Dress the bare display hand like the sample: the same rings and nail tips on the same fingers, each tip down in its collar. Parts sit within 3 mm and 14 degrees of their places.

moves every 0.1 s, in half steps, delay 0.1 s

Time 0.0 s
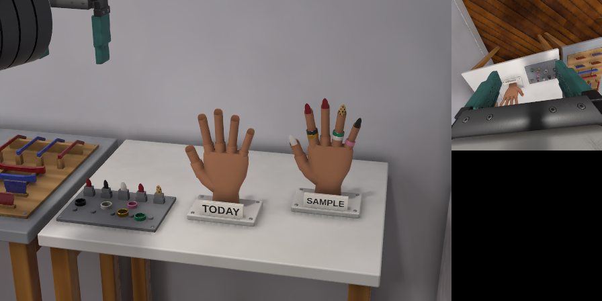C523 R442579531500600500405500530094e370555512

hold
B503502500
B510507500
B519512500
B524515500
B522515500
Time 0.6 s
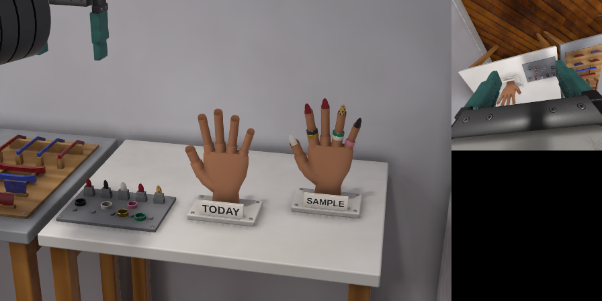C523 R440579540500600500405500530094e368555521

B516511500
hold
hold
R501498497
hold
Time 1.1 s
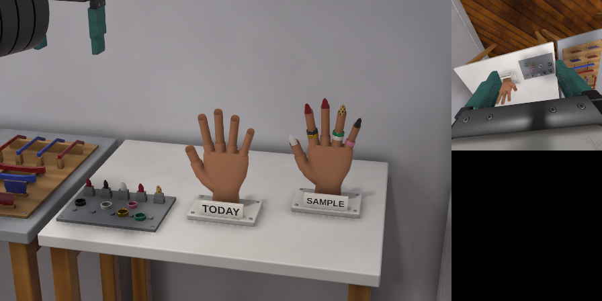C523 R439579544500600500405500530094e367555525

hold
hold
R500522507500508500460e489492491
R501548519500516500460e485492486
R500574529500522500460e487504485
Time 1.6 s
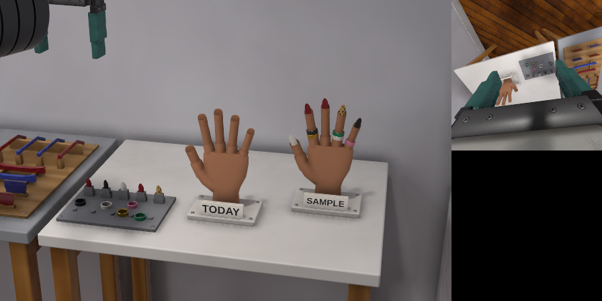C523 R439584546500600500407500536092e365554524

R502592538500528500460e492506488
R502602542500532500460e495506493
R502602545502534499460e501516497
R501600548502534499467
R501598550502534499500
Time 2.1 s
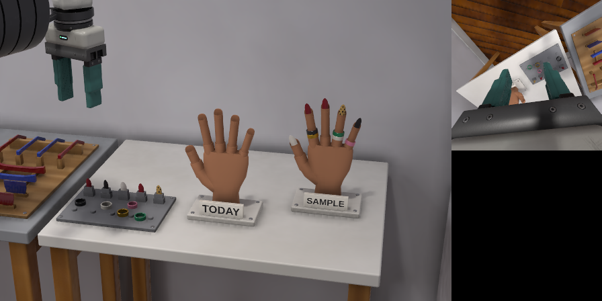C523 R439610558500600500421500561047e365559523

R502596552500532500500
R501596555500532500500
R503596558502534499500
R503594561502534499500
R503590561503532501500
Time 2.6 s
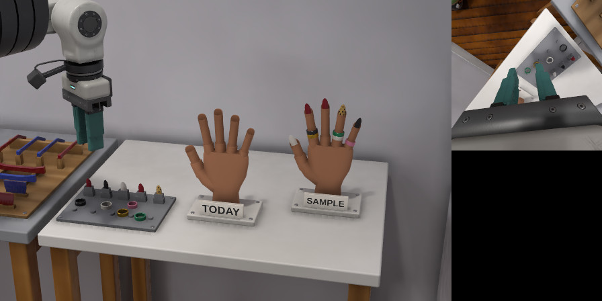C523 R439636573500600499443501582032e372571526

R502590564501532502500
R504588565500532500500
R504584565502532499500
R503574554502524499500
R502562542502516499500
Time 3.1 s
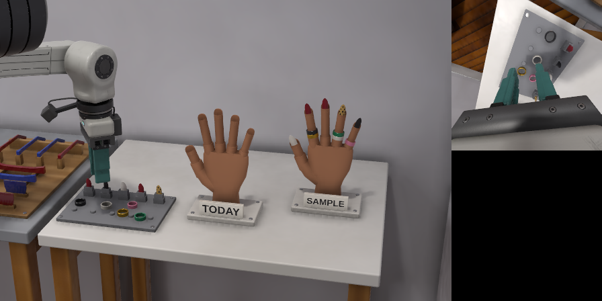C523 R440660589500600499468501595032e385580532

R503552525
R503542512
R501524504
hold
R500498500
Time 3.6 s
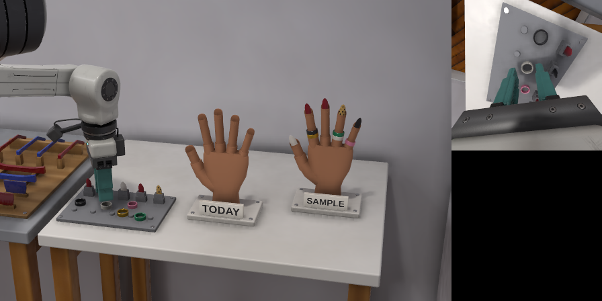C523 R440669593500600500471500596032e389585532

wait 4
R501498502
hold
R502498499
hold
hold
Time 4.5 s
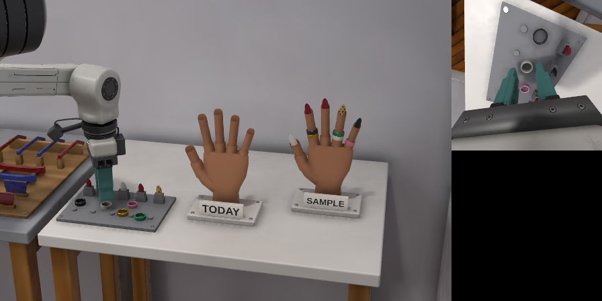C523 R440668593500600500471500596032e389585533

R500514500e505500504
R502528499
R502530499
R502524499
R500512500
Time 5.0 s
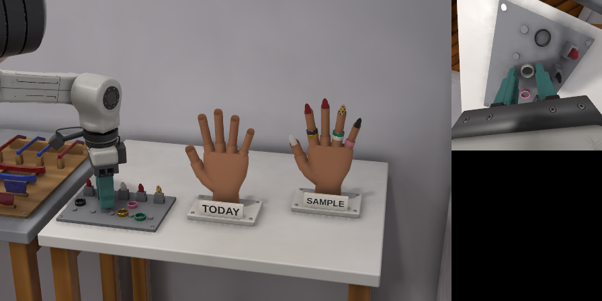C523 R440675593500600500471500596032e391587533

R500504500
hold
R500500500500500500484
hold
hold
R502498499
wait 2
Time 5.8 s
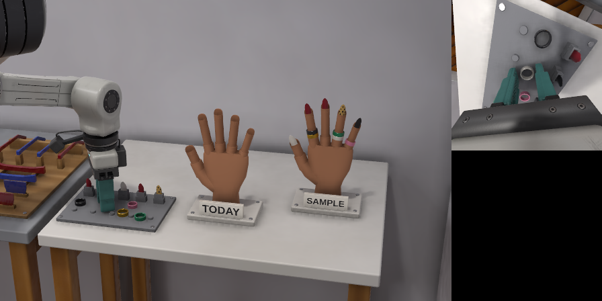C523 R441675593500600500471500596023e392587533

hold
hold
hold
R500500500500500500490
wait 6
R500476500
R504450499
R514428500500504500500
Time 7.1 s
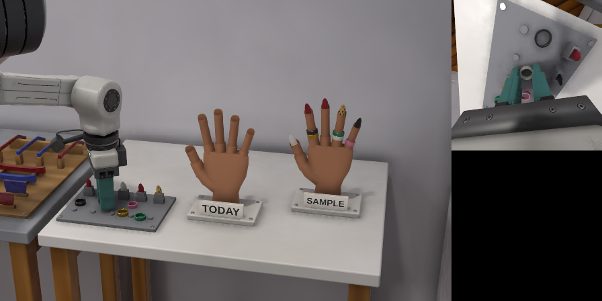C523 R441670593500600500471500596022e390585533

R530418499499506503500e496456519
R548412496499512503500e509448530
R560412495499518503500
R567414495498520504500
R570416496499520506500
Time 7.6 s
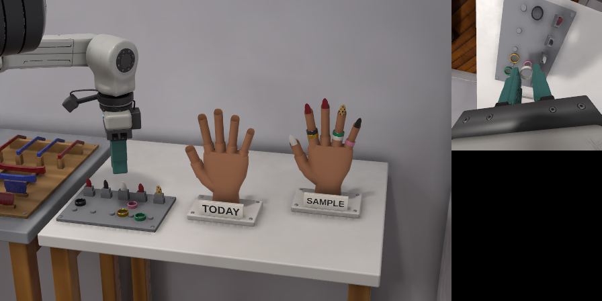C523 R454647592498600500483500599022e393573540

R573418496501520504500
R577420496499520503500
R580424496499520503500e558452535
R581428495501520504500
R586432495501520504500
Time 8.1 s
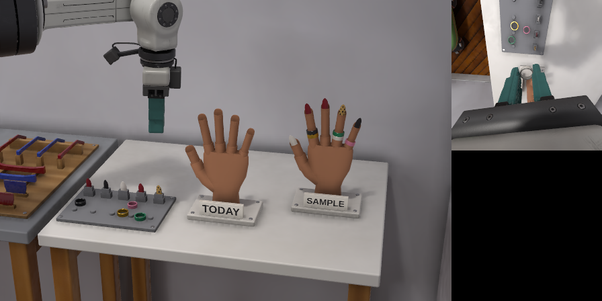C523 R472628592494600501500499600022e407561549

R590440494499520503500
R596450495499520503500
R599462495501518504500e596472517
R593482494501516504500e592478510
R579502495499514503500
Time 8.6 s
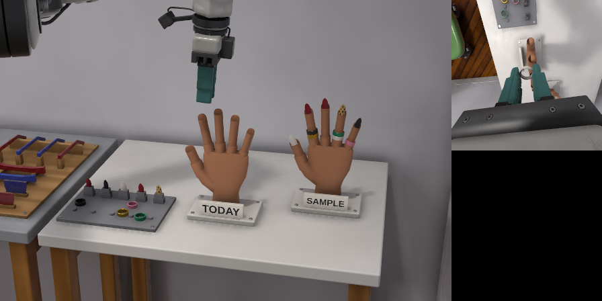C523 R498614590491600502518500598022e431553555

R549520498
R524530500
R506522501502500499500
R500508500
hold
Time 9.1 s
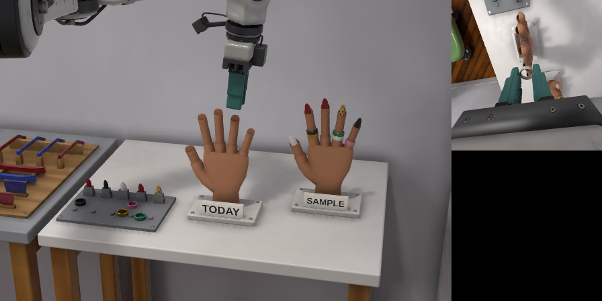C523 R507619590490599502523500597022e438556554

R500500500
hold
hold
R500512500
R500524500
R500528500
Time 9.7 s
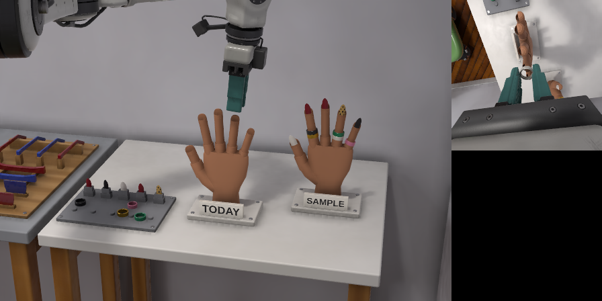C523 R507622590490599502523500597022e438557554

R497526499
R497530499
R496538501
R496548501e502520496
R494554502e501522494
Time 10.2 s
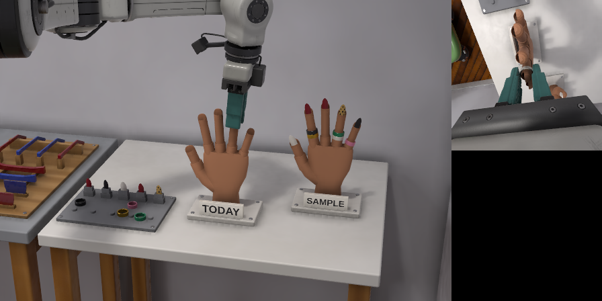C523 R506633590490599502523500597022e438562553

R496544501
R497530499
hold
R500502500
hold
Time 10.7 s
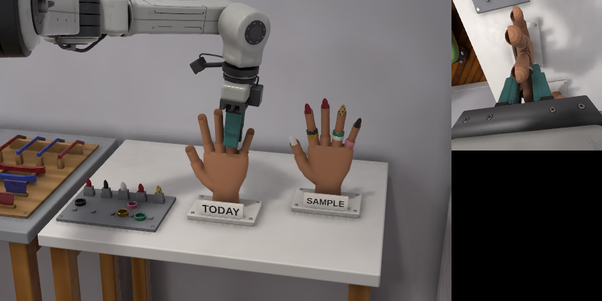C523 R505639591490599502523500597022e439566552

hold
R499498498500500500510
R499498498500500500508
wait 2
R500500500
hold
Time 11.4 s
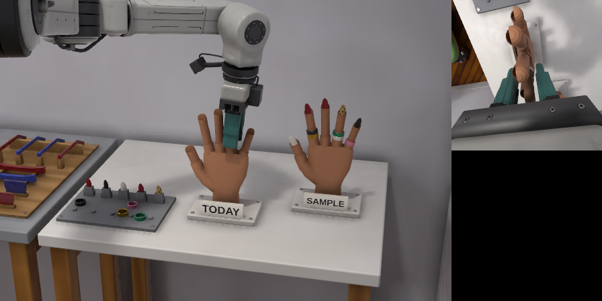C523 R505639590490599502523500597030e439566552

hold
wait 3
R502478499
R504452499
R507430500
R502422496
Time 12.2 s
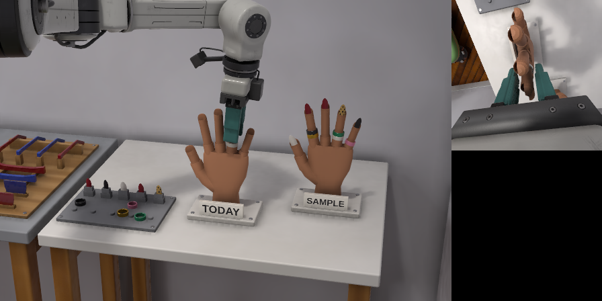C523 R506632590490599502523500597030e438562553

R483424492e471460508
R457436491499500498500e446466506
R431456487498500497500e418478500
R411476483498500497500e401492493
R402502480498500497500e398508485
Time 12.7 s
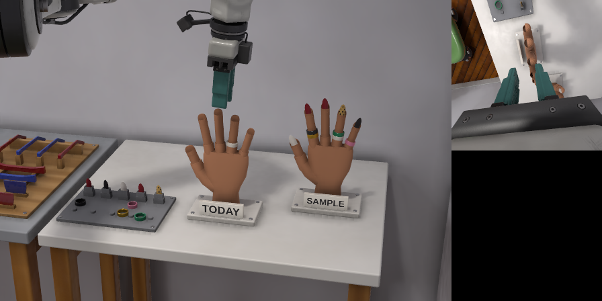C523 R495616588492600502523500597030e421555554

R404528481498500497500e398524475
R414552484498500497500e413532472
R426568488499500496500
R438582487499500496500
R447588490
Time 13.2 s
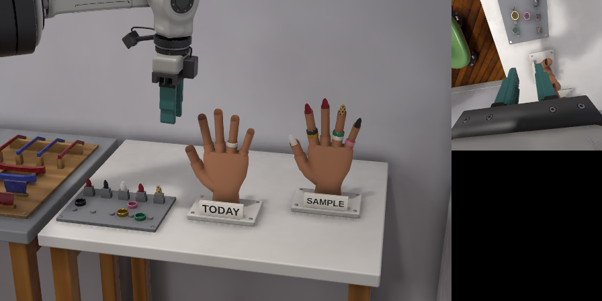C523 R473628583496600501523500597030e399564546

R456592492498500497500
R463596492e474546472
R468596493499500496500
R472590495
R479578495501500497500
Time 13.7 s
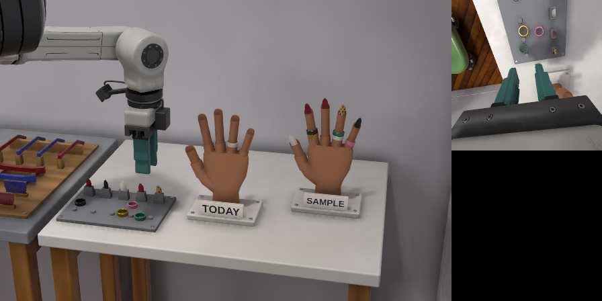C523 R462653581499600500523500597030e393578538

R488562496
R493550500
R497540499
R500522500
R500506500500500500500
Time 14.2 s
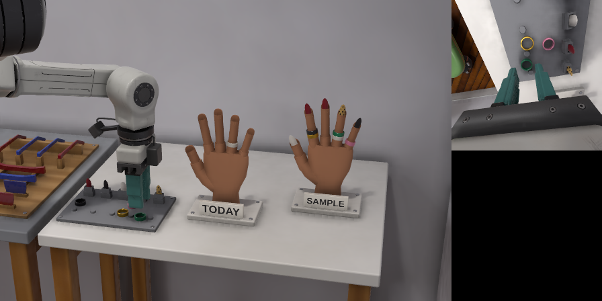C523 R459668581500600500523500597030e395585536

hold
hold
R499514498
R497528499e507508500
R500530500
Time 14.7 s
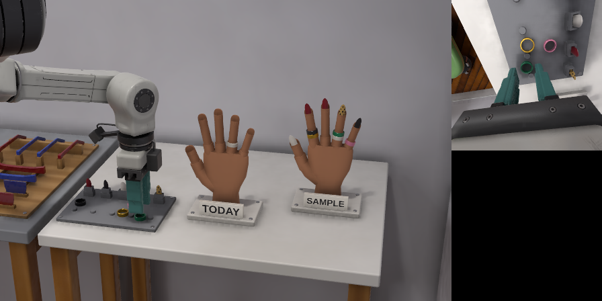C523 R459672581500600500523500597030e395586535

R501522502
R500514500
hold
hold
R500498500500500500485
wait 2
